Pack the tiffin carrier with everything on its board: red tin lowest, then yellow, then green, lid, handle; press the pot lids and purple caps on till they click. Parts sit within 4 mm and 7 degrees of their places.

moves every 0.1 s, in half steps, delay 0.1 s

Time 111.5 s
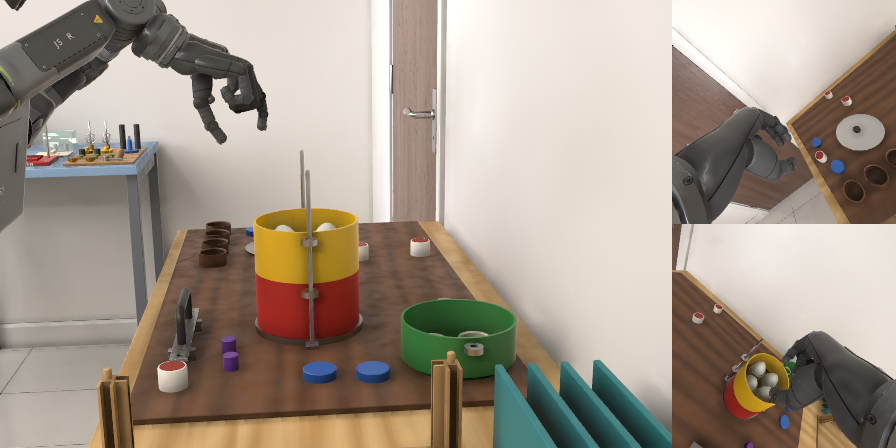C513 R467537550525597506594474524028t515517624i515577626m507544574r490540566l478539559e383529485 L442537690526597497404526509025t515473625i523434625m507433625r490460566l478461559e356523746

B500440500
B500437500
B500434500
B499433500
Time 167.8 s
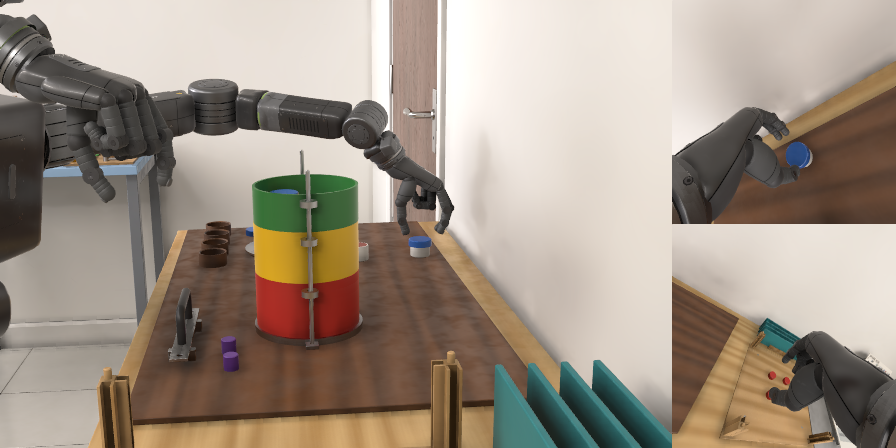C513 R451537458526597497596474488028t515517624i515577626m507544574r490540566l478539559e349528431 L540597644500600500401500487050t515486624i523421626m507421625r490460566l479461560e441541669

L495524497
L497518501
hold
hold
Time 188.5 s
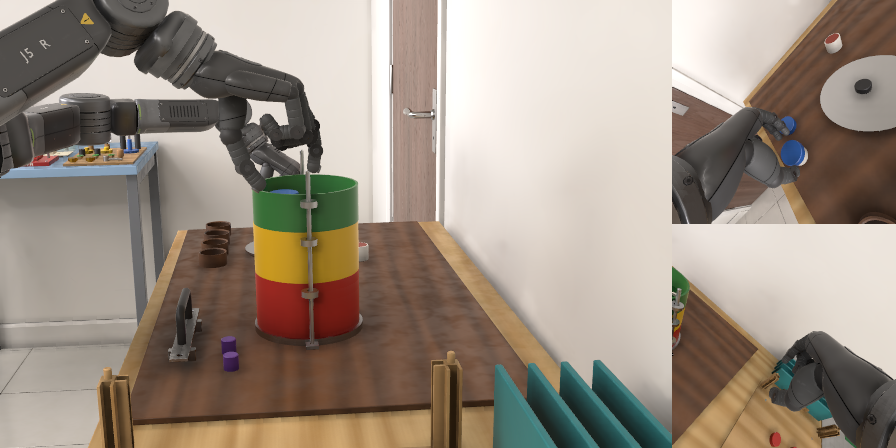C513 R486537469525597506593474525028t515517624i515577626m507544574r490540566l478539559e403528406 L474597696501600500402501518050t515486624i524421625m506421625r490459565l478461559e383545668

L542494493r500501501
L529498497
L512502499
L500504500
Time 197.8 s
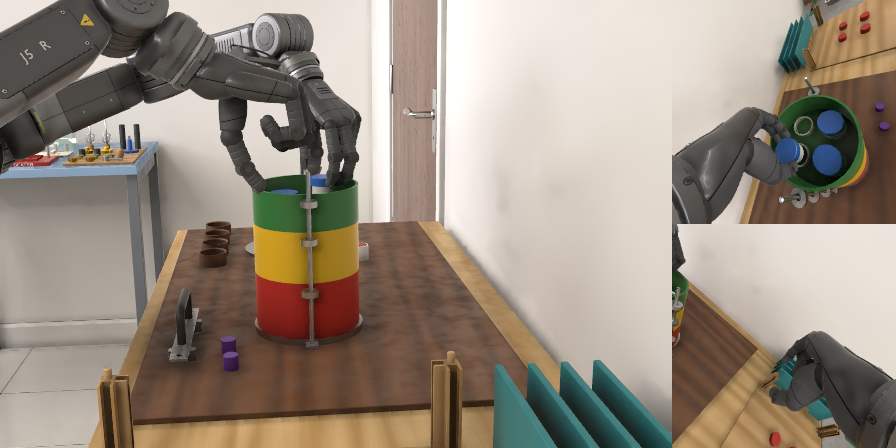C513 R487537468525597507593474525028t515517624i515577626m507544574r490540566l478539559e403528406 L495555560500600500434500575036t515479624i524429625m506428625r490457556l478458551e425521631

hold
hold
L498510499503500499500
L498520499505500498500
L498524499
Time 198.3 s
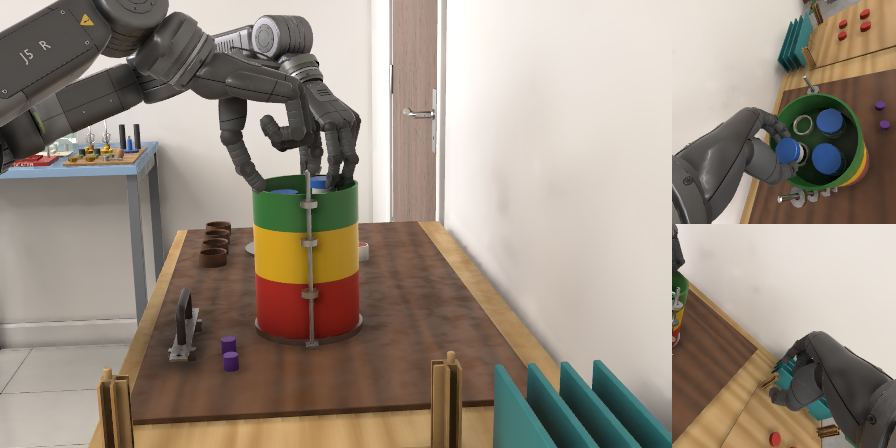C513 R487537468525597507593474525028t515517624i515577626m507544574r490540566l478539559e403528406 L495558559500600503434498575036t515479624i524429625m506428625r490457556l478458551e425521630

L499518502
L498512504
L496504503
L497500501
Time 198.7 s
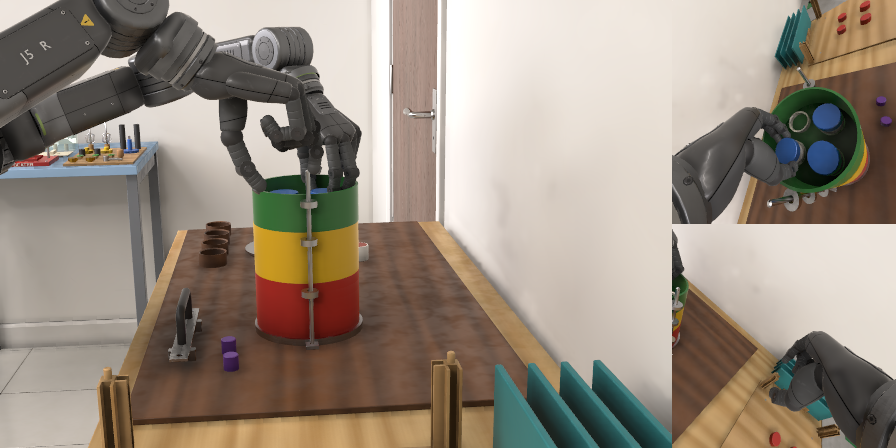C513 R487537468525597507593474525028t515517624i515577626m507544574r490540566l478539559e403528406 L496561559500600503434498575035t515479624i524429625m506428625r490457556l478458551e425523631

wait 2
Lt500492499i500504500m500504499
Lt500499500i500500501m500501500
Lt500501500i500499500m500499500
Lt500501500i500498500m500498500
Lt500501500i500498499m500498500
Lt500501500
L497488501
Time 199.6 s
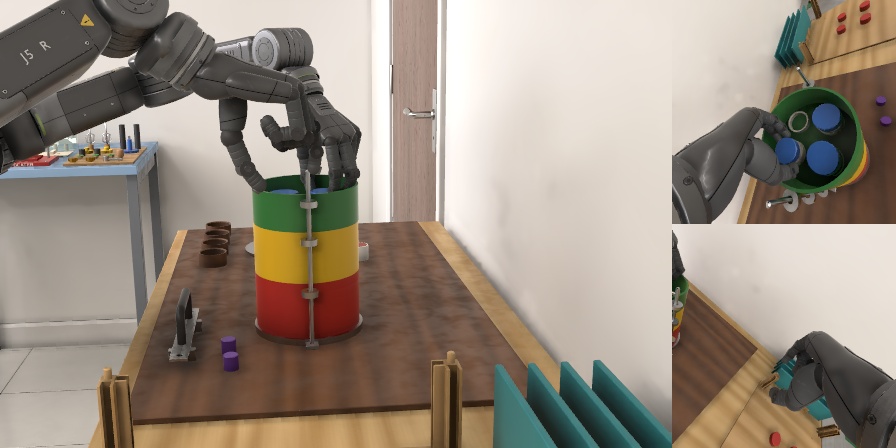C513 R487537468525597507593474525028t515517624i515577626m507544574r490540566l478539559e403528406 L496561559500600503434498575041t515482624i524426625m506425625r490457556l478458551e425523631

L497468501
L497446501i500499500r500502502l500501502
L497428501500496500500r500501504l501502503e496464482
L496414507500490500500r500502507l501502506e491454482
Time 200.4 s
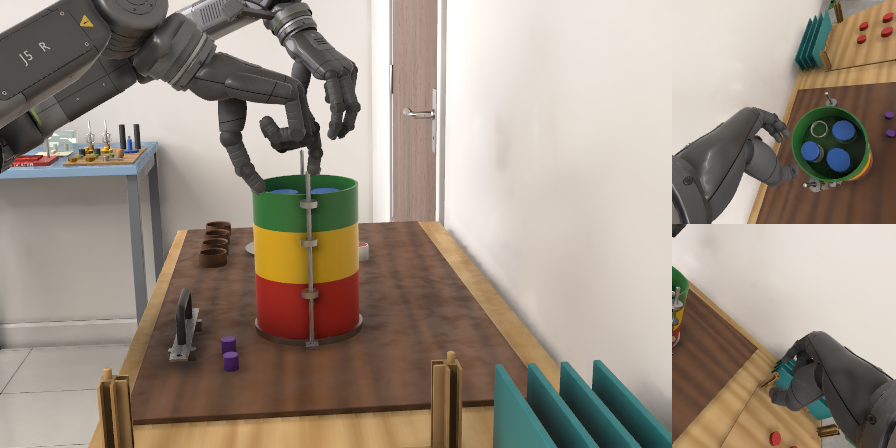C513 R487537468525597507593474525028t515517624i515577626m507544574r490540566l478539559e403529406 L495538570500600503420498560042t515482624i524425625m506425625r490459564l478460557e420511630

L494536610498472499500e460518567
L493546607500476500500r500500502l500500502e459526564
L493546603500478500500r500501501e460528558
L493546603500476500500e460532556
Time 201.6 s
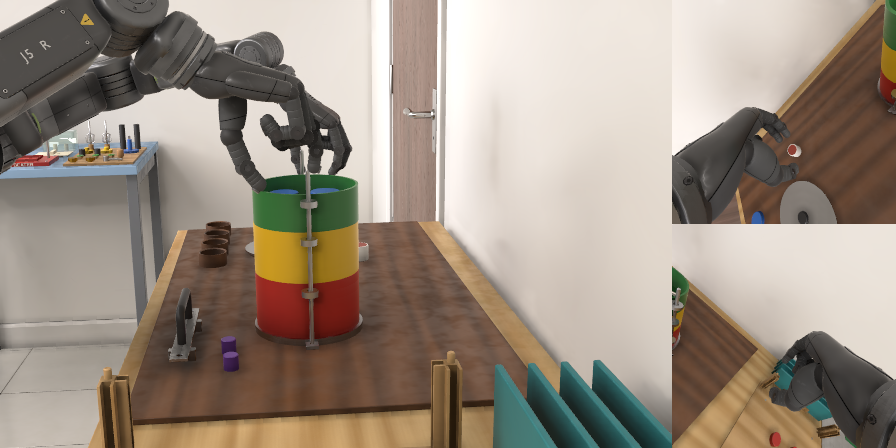C513 R487537469525597507593474525028t515517624i515577626m507544574r490540566l478539559e403529406 L492566632500600501401499514042t515482624i524425625m506425625r490460566l479461560e395528661

L492546605500476500500e472526519
L493546603500476500500e476520515
L492548605500476500500e480518512
L494546605501476498500
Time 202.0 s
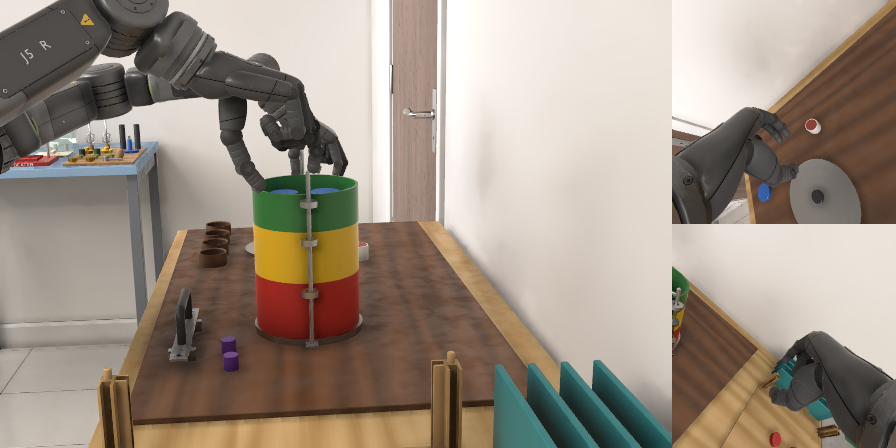C513 R487537469525597507593474525028t515517624i515577626m507544574r490540566l478539559e403529406 L491577654499600501400499497042t515482624i524425625m506425625r490460566l479461560e390533664

L493546603501476498500
L493546603500476500500
L493544603500476500500
L493546603500476500500
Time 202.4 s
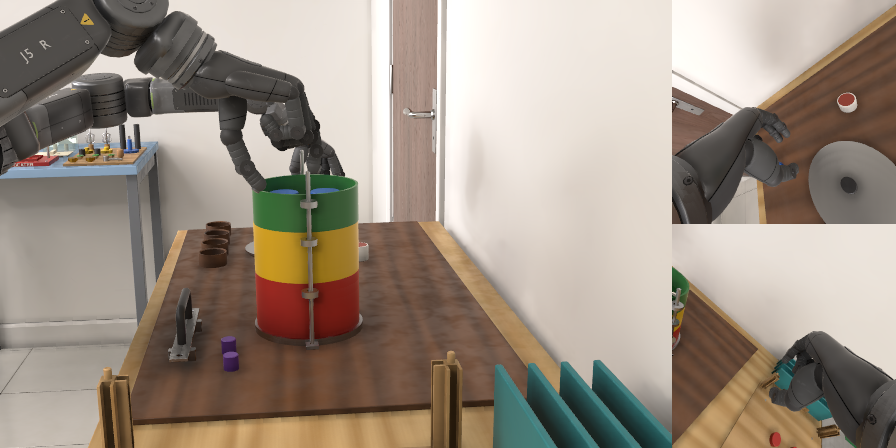C513 R487537469525597507593474525028t515517624i515577626m507544574r490540566l478539559e403529406 L490588678499600500402499478042t515482624i524425625m506425625r490460566l479461560e388538665

L493548600501474498500
L493546582501478498500e514514496
L495538552501488498500e514510496
L500526522
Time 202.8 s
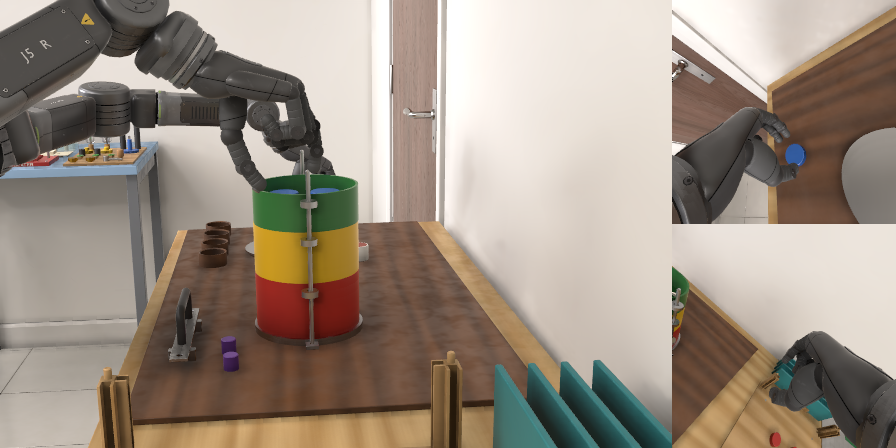C513 R487537469525597506593474525028t515517624i515577626m507544574r490540566l478539559e403528406 L489596692500600500406500466042t515482624i524425625m506425625r490460566l479461560e391541665

L498514508
L499502502
hold
hold
hold
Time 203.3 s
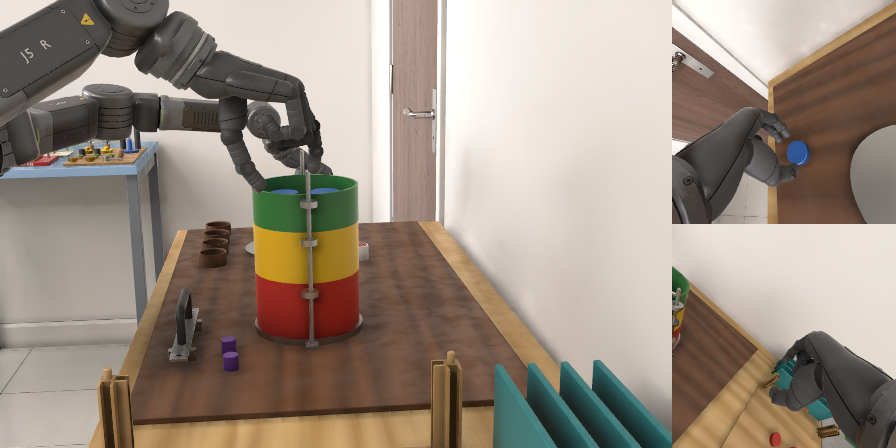C513 R487537469525597506593474525028t515517624i515577626m507544574r490540566l478539559e403528406 L489599693500600500406500466042t515482624i524425625m506425625r490460566l479461560e391542664

hold
L499496497
L500496496
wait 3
L497512496t500504500i500495500m501495500
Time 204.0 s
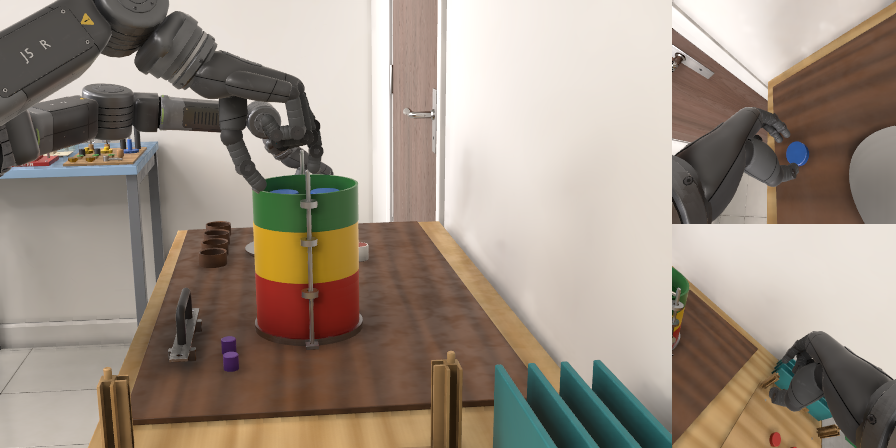C513 R487537469525597506593474525028t515517624i515577626m507544574r490540566l478539559e403528406 L489599693500600500406500466042t515482624i524425625m506425625r490460566l479461560e392542664

L497528496
L498536499
L500532500m500499500
L498518499
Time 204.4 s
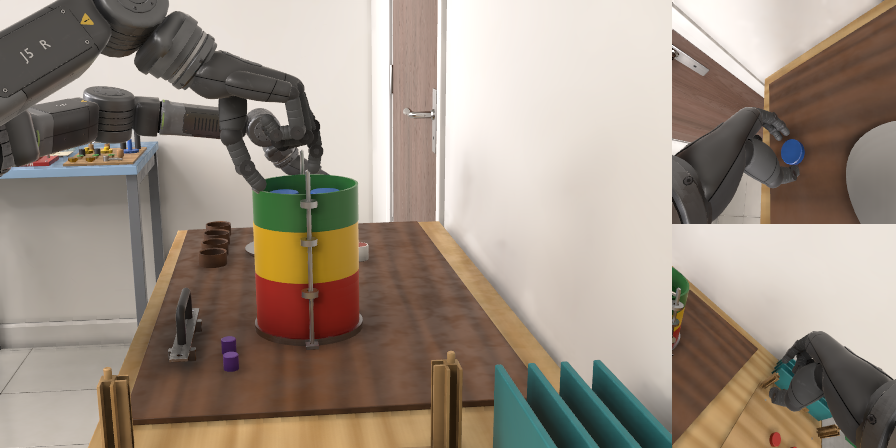C513 R487537469525597506593474525028t515517624i515577626m507544574r490540566l478539559e403528406 L489605693500600500406500466050t515486624i524421625m507420625r490460566l479461560e392544664

hold
hold
hold
hold
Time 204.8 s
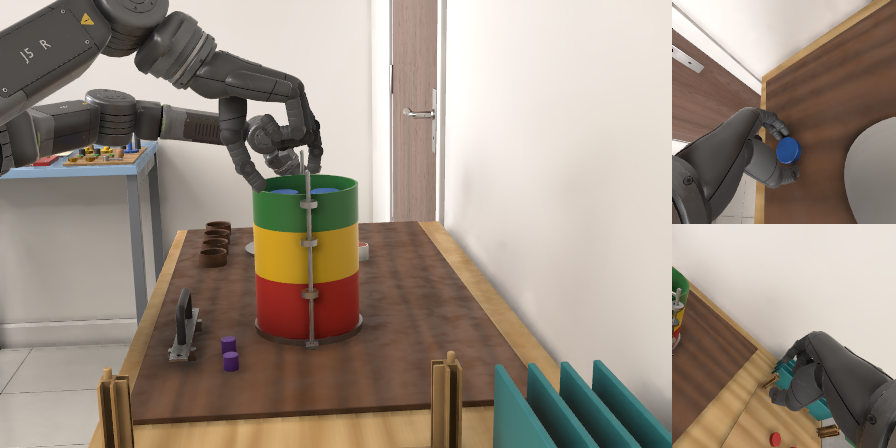C513 R487537469525597506593474525028t515517624i515577626m507544574r490540566l478539559e403528406 L489606693500600500406500466050t515486624i524421625m507421625r490460566l479461560e392545664

Lt500494500i500505500m500505500
hold
Li500505500m500505500
Lt500496500i500504500m500505500
Lt500496500i500504500m500505500
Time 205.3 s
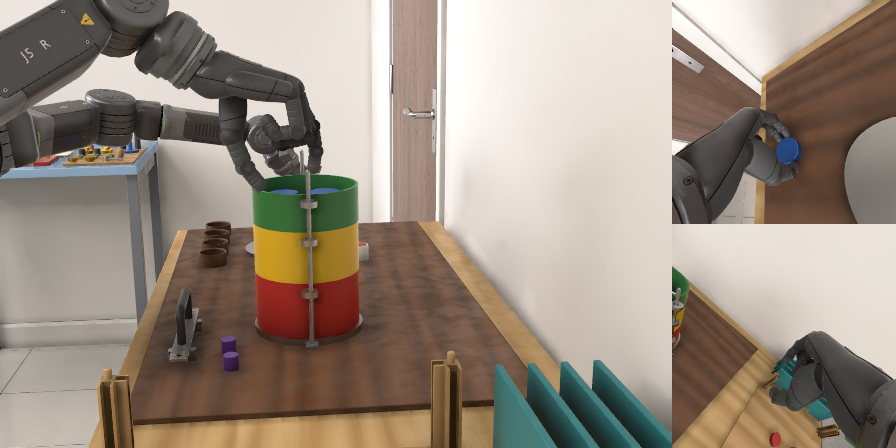C513 R487537469525597506593474525028t515517624i515577626m507544574r490540566l478539559e403528406 L489606693500600500406500466039t515481625i524427625m507427626r490460566l479461560e392545664

Lt500501500i500504500m500501500
Lt501497499i499500500m500502499
Lt501489498i499503499m500505498r500499498l500499498
Lt502482497i499505499m500507498r500500497l501500497
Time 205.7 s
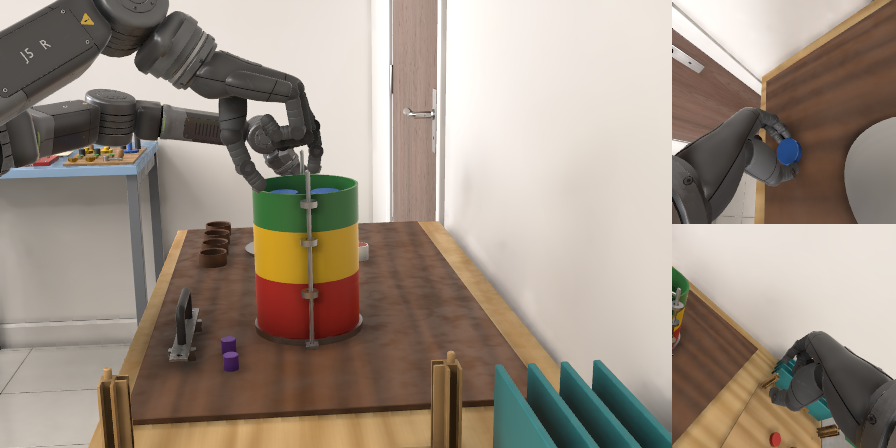C513 R487537469525597506593474525028t515517624i515577626m507544574r490540566l478539559e403528406 L489606693500600500406500466038t515481624i524427625m507428625r490460566l479461559e392545664

Lt501482497i499507499m499508498r500500497l501500497
L500492496i499508499m499509498r500500497l501500497
L502480488m500510497r500500497
L510470469t500484496i499509498r500500497l500500498
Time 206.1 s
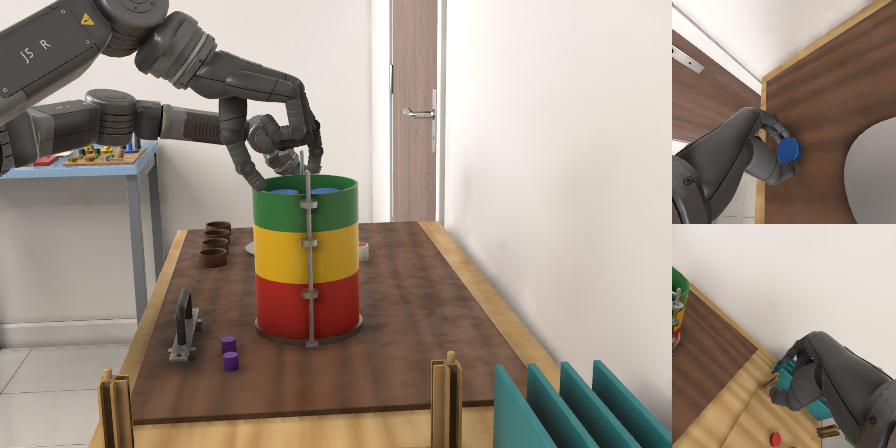C513 R487537469525597506593474525028t515517624i515577626m507544574r490540566l478539559e403528406 L490605692500600500406500466036t515479624i523427625m506428625r490460562l479461556e392544664

L519470442r500500497l500500498
L528476420e518480491
L533478407t501483496r500499497l500499498e527476487
L536478401
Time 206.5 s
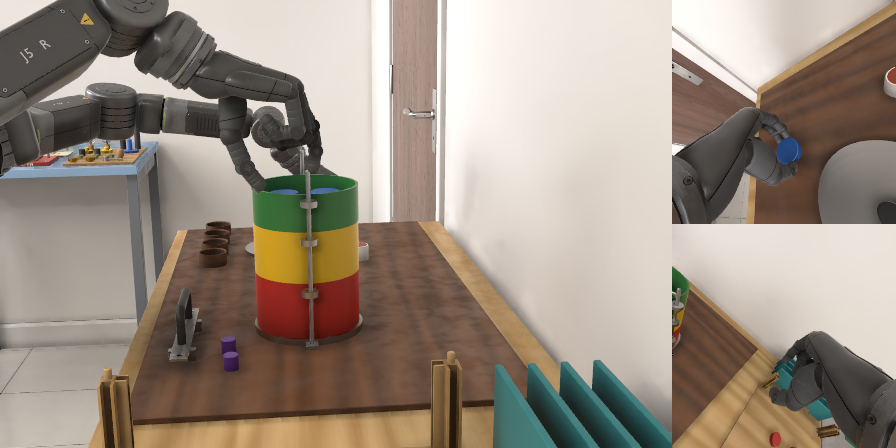C513 R487537469525597506593474525028t515517624i515577626m507544574r490540566l478539559e403529406 L496599675500600500406500466036t515479624i523428625m507428625r490460558l479460553e395540663

L537478400
L536480401r499499499l500499499
L534480401
L534480401e544480469
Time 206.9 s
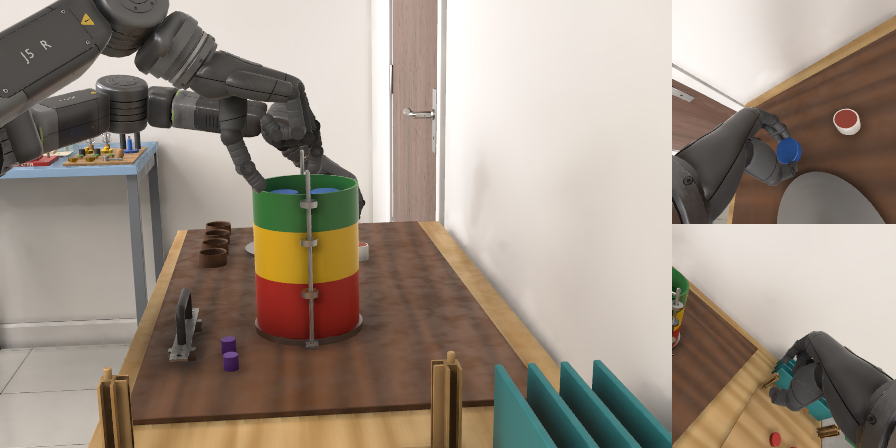C513 R487537469525597506593474525028t515517624i515577626m507544574r490540566l478539559e403529406 L504596655500600500406500466036t515479624i523428625m507428625r490459557l478459552e402537658

L536480401r500498499l500499499e546478463
L530484417e543486466
L521492439e532494474
L511500465e520498483
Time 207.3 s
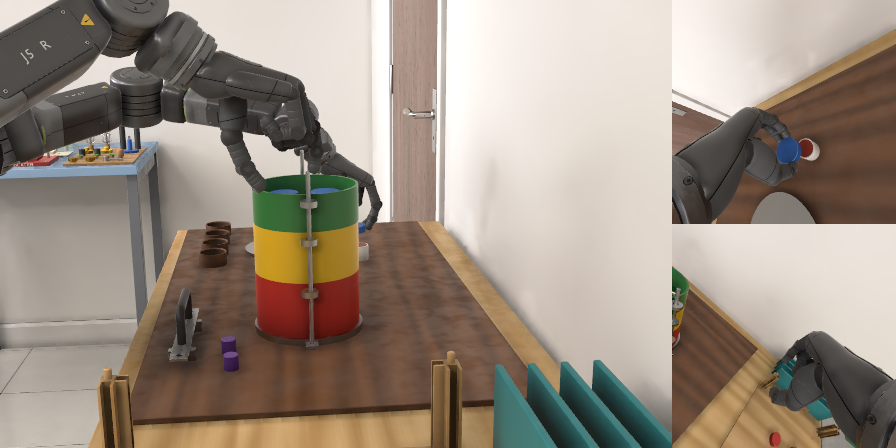C513 R487537469525597507593474525028t515517624i515577626m507544574r490540566l478539559e403529406 L510594639500600501406500466036t515479624i523428625m507428625r490457556l478458551e410534652

L503506486498500499500
L499506497
L497504501
hold
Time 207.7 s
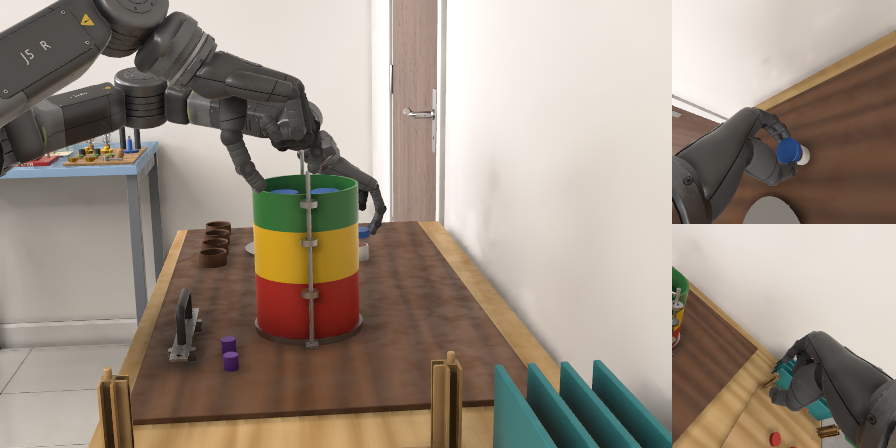C513 R487537469525597507593474525028t515517624i515577626m507544574r490540566l478539559e403529406 L510595638500600500406500466036t515479624i523428625m507428625r490457556l478458551e411534651

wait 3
L497498501
hold
L496498503
hold
L499498502
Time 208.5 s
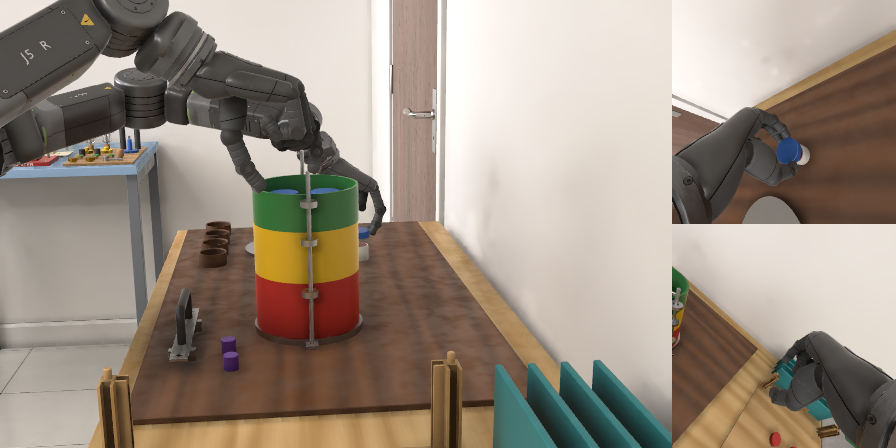C513 R487537469525597507593474525028t515517624i515577626m507544574r490540566l478539559e403529406 L510595638500600500406500466036t515479624i523428625m507428625r490457556l478458551e411534651

hold
L498498499
L498502499
L498510499
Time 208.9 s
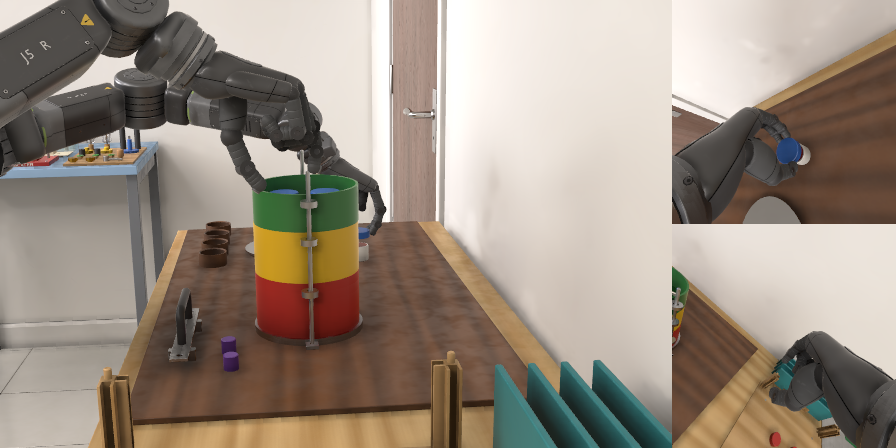C513 R487537469525597507593474525028t515517624i515577626m507544574r490540566l478539559e403529406 L510595638500600500406500466036t515479624i523428625m507428625r490457556l478458551e411535651

L501518498501500498500
L501520498
L498518499
L497514501
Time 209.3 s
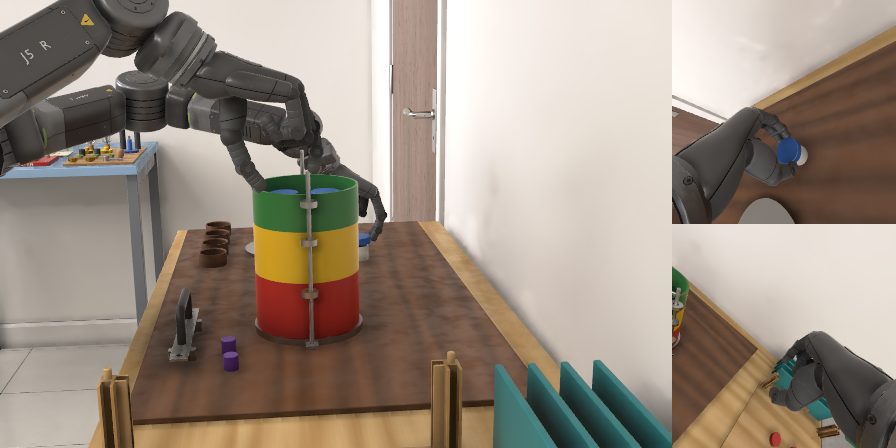C513 R487537469525597507593474525028t515517624i515577626m507544574r490540566l478539559e403529406 L510599638501600500406501466036t515479624i523428625m507428625r490457556l478458551e412536651

L497508501
hold
L500500500
hold
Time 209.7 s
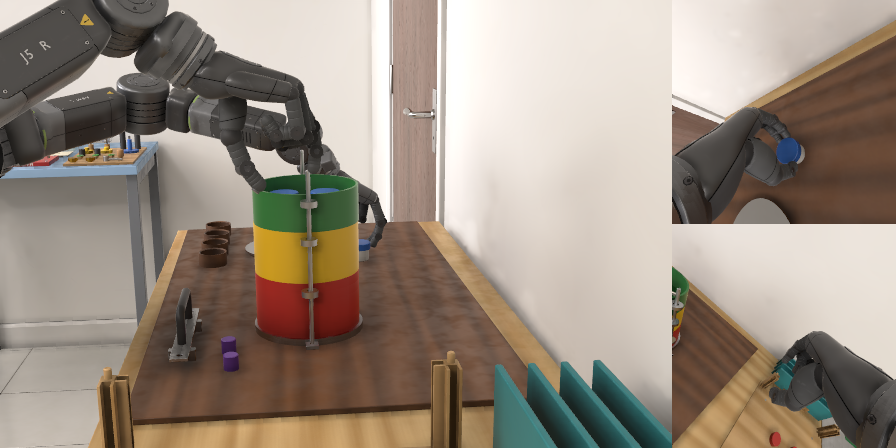C513 R487537469525597507593474525028t515517624i515577626m507544574r490540566l478539559e403529406 L510601638501600500406501466036t515479624i523428625m507428625r490457556l478458551e412537651

hold
Lt500487497i500505499m499507498
Lt500496500i500502500m500502500
Lt500501500i500499500m500499500
Lt500501500
Lt500501500i500498500m500498500
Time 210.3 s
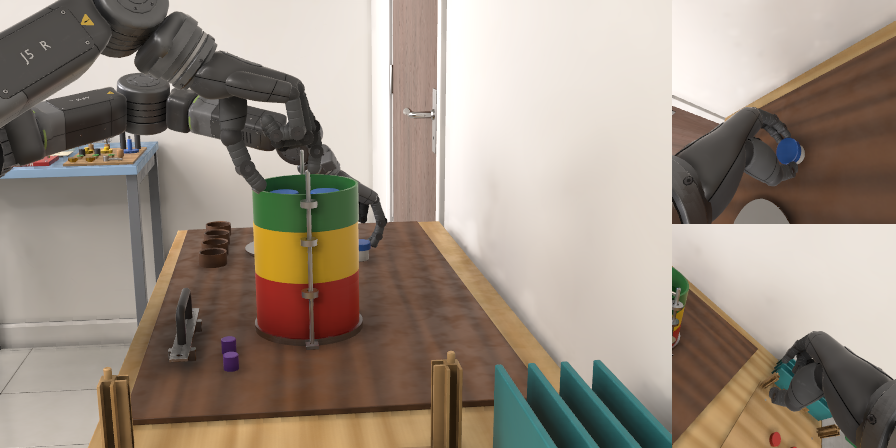C513 R487537469525597507593474525028t515517624i515577626m507544574r490540566l478539559e403529406 L510601638501600500406501466040t514482624i524427625m506426625r490457556l478458551e412537651

Lt500502500i500497500m500498500
Lt500505500i500495500m500494500r500501501l500501501
Lr500500503l500500503
Lt501503500i500497500r500501504l500501504
Lm500499500r500502507l501503504
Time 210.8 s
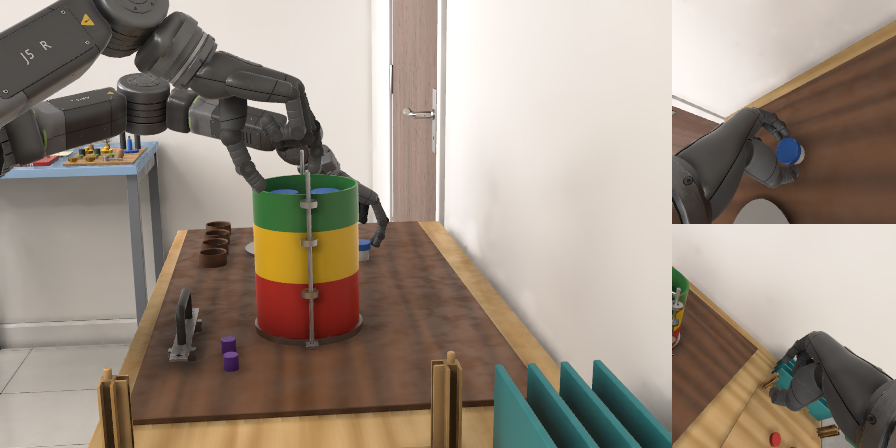C513 R487537469525597507593474525028t515517624i515577626m507544574r490540566l478539559e403529406 L510601638501600500406501466050t515486624i524422625m506420625r490458560l478459554e412537651

L497496501t501500500l501502505
L497484501r500501505
L502472501r500500502
L517470507r500500502l500500502
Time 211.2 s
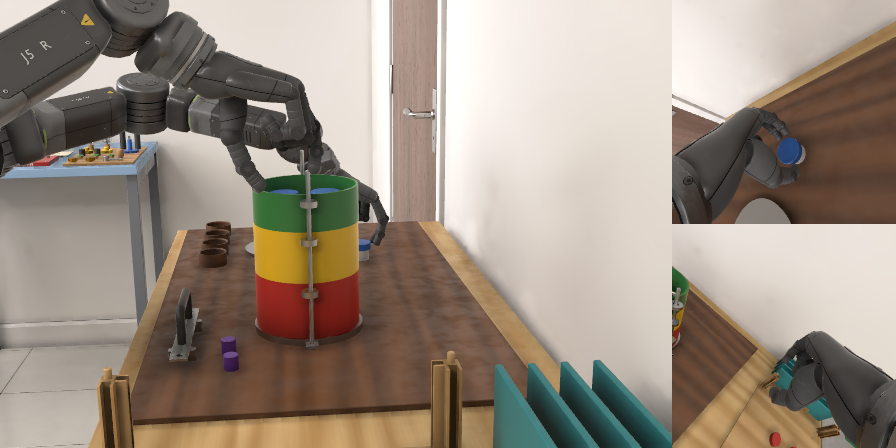C513 R487537469525597507593474525028t515517624i515577626m507544574r490540566l478539559e403529406 L511599638501600500406501466050t515486624i524421625m506420625r490460565l479461558e412536651

L533480515
L538492518
L533498515
L518502509502500501500e520498479
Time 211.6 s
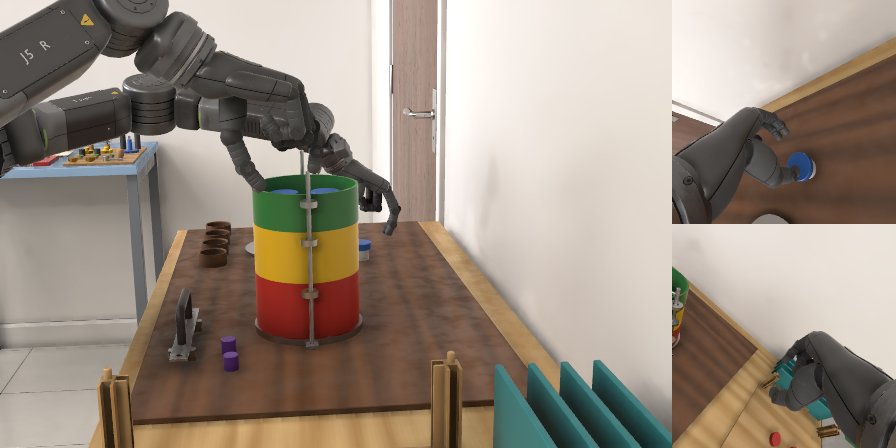C513 R487537469525597507593474525028t515517624i515577626m507544574r490540566l478539559e403529406 L518597641500600500406500466050t515486624i524421625m506420625r490460566l478461560e417538647

L504502505e510498489
L497504501
L497508501
L500510500
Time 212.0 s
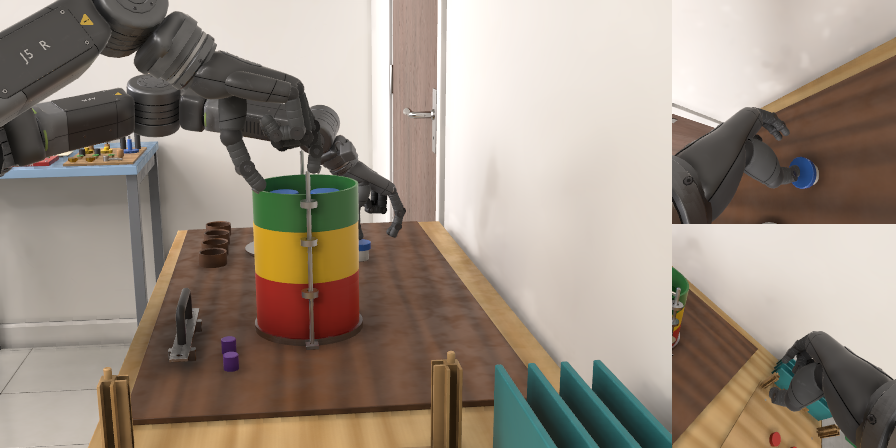C513 R487537469525597507593474525028t515517624i515577626m507544574r490540566l478539559e403529406 L518598642500600501406500466050t515486624i524421625m506420625r490460566l478461560e418538645

L498514499
L496522500
L497528501t501499500
L496536503
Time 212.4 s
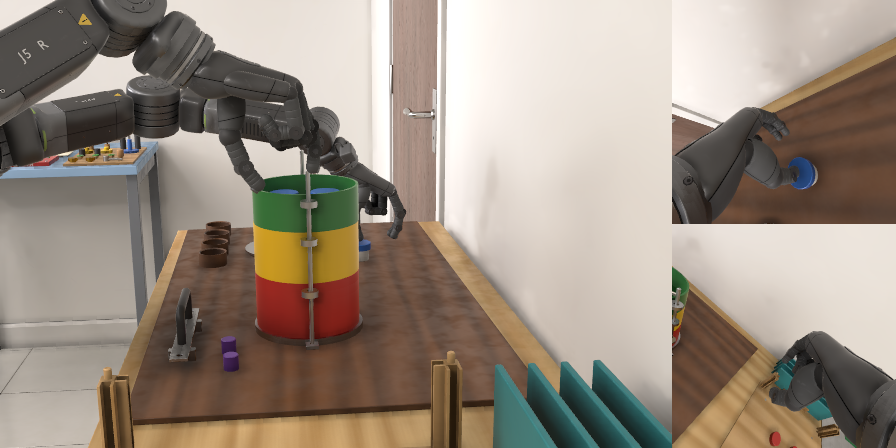C513 R486537468525597507593474525028t515517624i515577626m507544574r490540566l478539559e403528406 L519599641500600500406500466051t513487624i524421625m506420625r490460566l478461560e418538645

L498540504t502498501
hold
L497540505
Lt504498501
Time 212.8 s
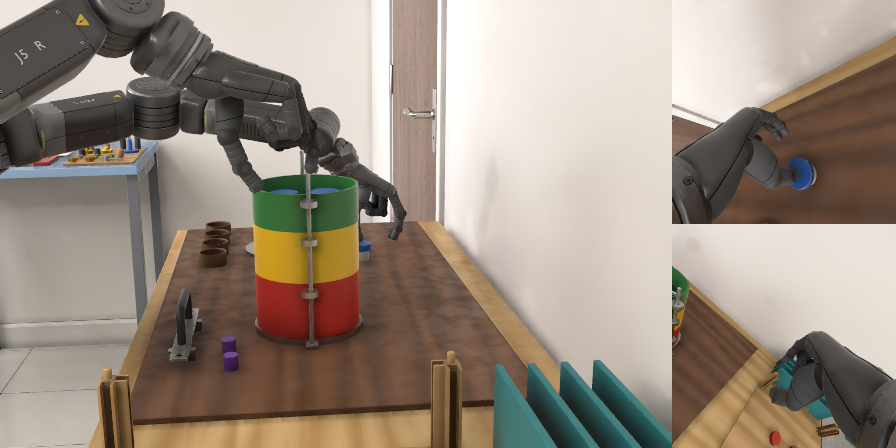C513 R486537468525597507593474525028t515517624i515577626m507544574r490540566l478539559e403528406 L519599641500600499406499467050t513486624i524421625m506420625r490460566l478461560e419539644

hold
Lt505498501
L497534505
L497520505t505498502
L497508505t505498502
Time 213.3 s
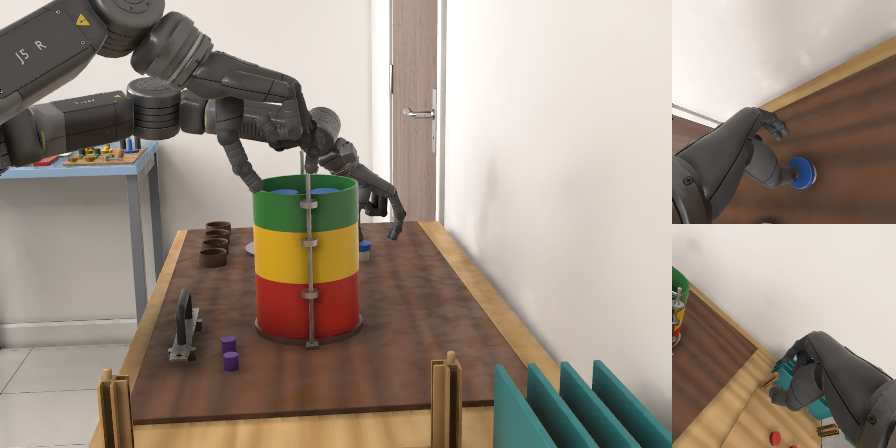C513 R486537468525597507593474525028t515517624i515577626m507544574r490540566l478539559e403529406 L518599641499600499406499467049t514485624i524421625m506420625r490460566l478461560e419539645

L500494504t505499501
L492488498
L480486492
L465490486t498501499e474482523
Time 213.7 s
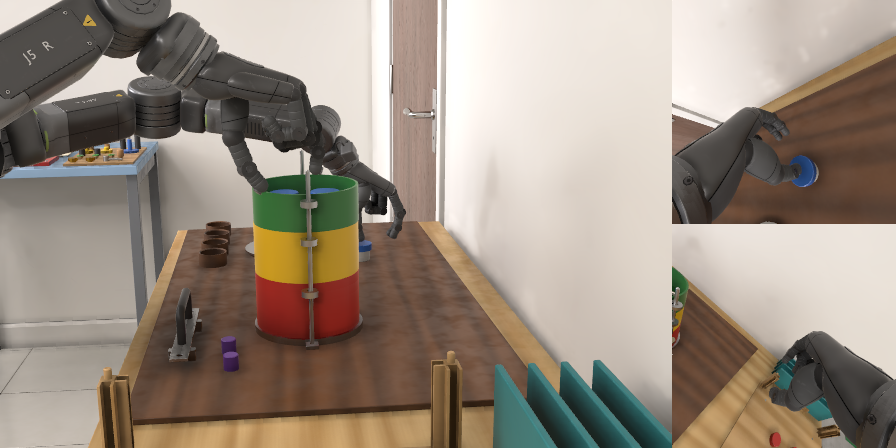C513 R487537469525597507593474525028t515517624i515577626m507544574r490540566l478539559e403529406 L517597641499600501406500466048t519484625i524421625m506420625r490460566l478461560e417537647

L453500482t497502499e471482525
L459512483
L480526492t498501500
L495526497
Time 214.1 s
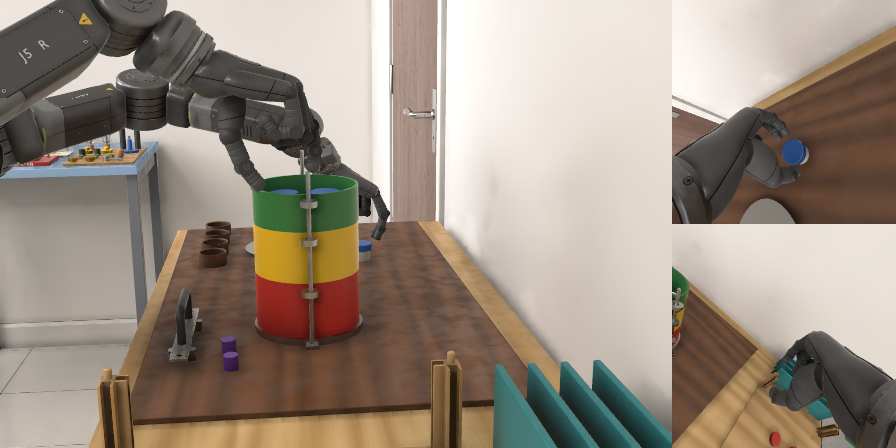C513 R487537469525597507593474525028t515517624i515577626m507544574r490540566l478539559e403529406 L510600638500600501406501466050t515486624i524421625m506420625r490460566l478461560e412536651

hold
hold
hold
L497498501
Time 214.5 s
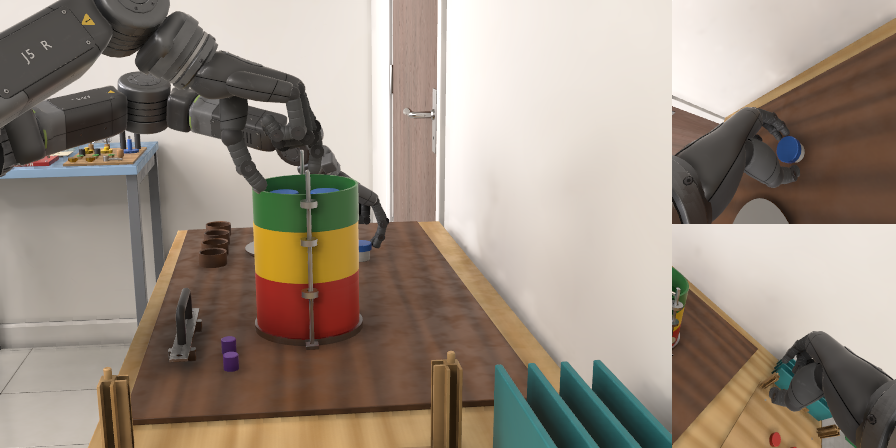C513 R487537469525597507593474525028t515517624i515577626m507544574r490540566l478539559e403529406 L510601638500600501406500466050t515486625i524421625m506420625r490460566l478461560e412536651

Lt500497500i500503500m500503500
Lt500495500i500505500m500505500
Lt500495500m500505500
Lt500495500i500505500m500505500
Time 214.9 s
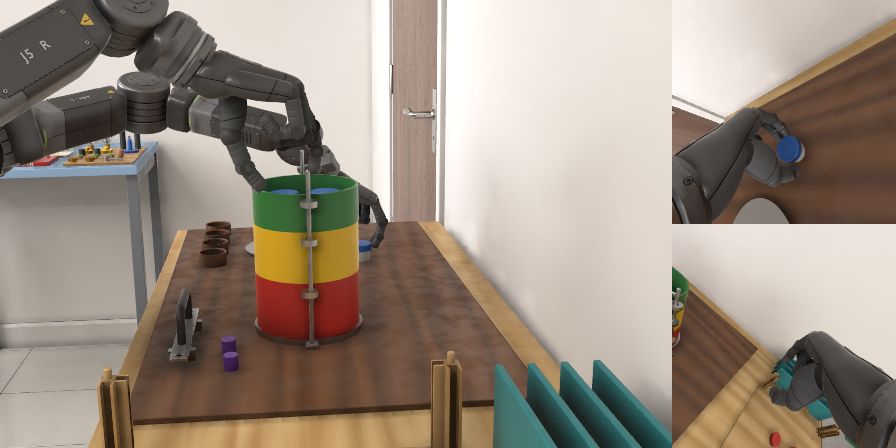C513 R487537469525597507593474525028t515517624i515577626m507544574r490540566l478539559e403529406 L510601638500600501406500466041t515482625i524426625m506425625r490460566l478461560e412536651

Lt500495500i500504500m500505500
Lt500500499i500499500m500505500
Lt500498500i500501500m500501500
Lt500491499i499504500m500503499r500500499l501500499
Lt501485498i499507499m500505498r500500497l501500497
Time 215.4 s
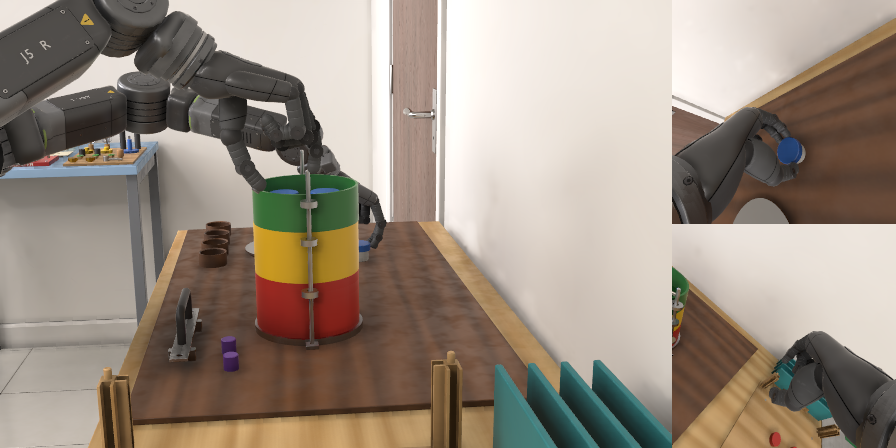C513 R487537469525597507593474525028t515517624i515577626m507544574r490540566l478539559e403529406 L510601638500600501406500466039t515481625i524427625m506428626r490460566l478461560e412536651

Lt501488498i499505499m500505498
L497494501t501488498i499506499m500506498r500500497l501500497
L497480501r500500497l501500497
L498460499500498500500r500500497
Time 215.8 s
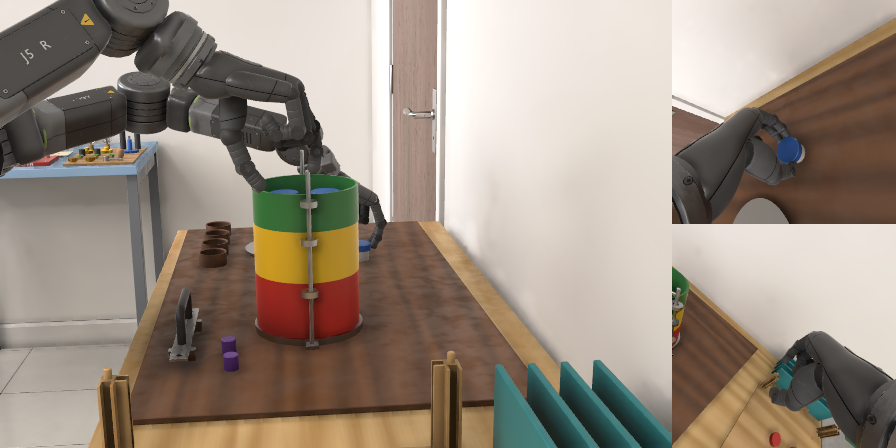C513 R487537469525597507593474525028t515517624i515577626m507544574r490540566l478539559e403529406 L510601638500600501406500466036t515479625i524427625m506428625r490460563l479461556e412536651

L498434499500494500500r500500497l500500498
L498414495500492500500r500500497l500500498
L496402478500490500500e502458488
L492406455500488500500r500499498l500499498e508450480
